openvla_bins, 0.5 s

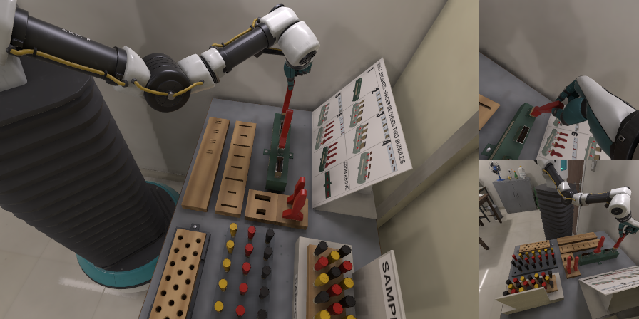R 160 -234 812, 10 57 82, 19 -82 54, 1, tips 15 36 124, 16 60 126, 6 45 62, -10 43 56, -22 41 51. Base. Camera 704, 3 -58 -81

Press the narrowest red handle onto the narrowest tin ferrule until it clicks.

127 136 139 128 128 128 0 128 128 128 128 128 128 128 128 128 128 128 128 128 128 128 128 128 128
